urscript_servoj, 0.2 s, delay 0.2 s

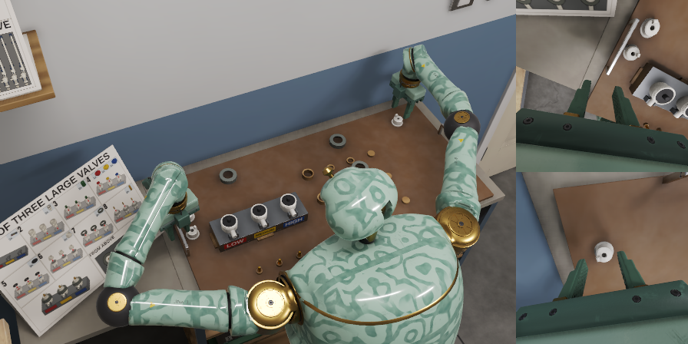R joints 120 43 -114 42 -106 106 -135, 651 -482 71, 1 1 -100, -99 -13 -1, 48. L joints 123 73 -84 119 154 -134 111, 443 344 147, 0 0 -100, 22 -98 0, 35. Torso joints 177. Base. Camera -351 480 1348, 58 -26 -78, -40 -91 1
servoj([2.0973, 0.7550, -1.9819, 0.7261, -1.8552, 1.8583, -2.3575]) # right
rq_move(145) # right
servoj([2.1391, 1.2656, -1.4727, 2.0727, 2.6889, -2.3404, 1.9325]) # left
rq_move(174) # left
set_torso([0.177])
set_base([0.000, 0.000, 0.0000])

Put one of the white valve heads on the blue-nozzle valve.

servoj([2.0837, 0.7803, -1.9703, 0.7869, -1.8557, 1.8244, -2.3055]) # right
